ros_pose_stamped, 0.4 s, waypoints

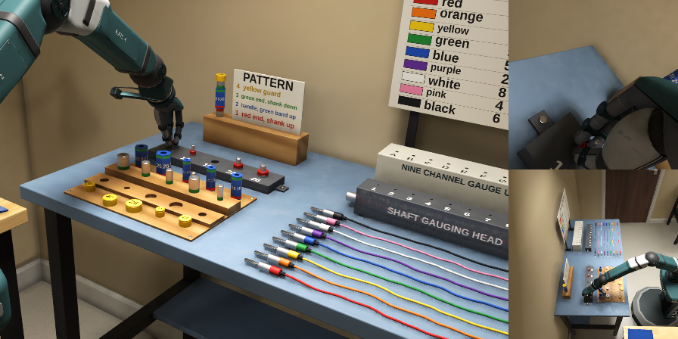R 759 171 38, 7 -2 -100, 96 26 7, 2, tips 15 38 124, 24 55 126, 6 56 125. Base. Camera -227 -685 505, 79 49 -38, 55 -84 5
pose: {position: {x: 0.7590, y: 0.1710, z: 0.0378}, orientation: {x: 0.608, y: 0.793, z: 0.016, w: 0.034}}
gripper: {position: 0.0023}
thumb: {thumb_x: 0.0152, thumb_y: 0.0383, thumb_z: 0.1241}
index: {index_x: 0.0244, index_y: 0.0549, index_z: 0.1255}
middle: {middle_x: 0.0064, middle_y: 0.0564, middle_z: 0.1251}
base: {forward: 0.0000, left: 0.0000, turn_left: 0.000}

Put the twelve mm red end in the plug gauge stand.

pose: {position: {x: 0.7591, y: 0.1712, z: 0.0297}, orientation: {x: 0.607, y: 0.793, z: 0.016, w: 0.034}}
gripper: {position: 0.0000}
thumb: {thumb_x: 0.0161, thumb_y: 0.0489, thumb_z: 0.1204}
index: {index_x: 0.0224, index_y: 0.0499, index_z: 0.1239}
middle: {middle_x: 0.0057, middle_y: 0.0521, middle_z: 0.1232}
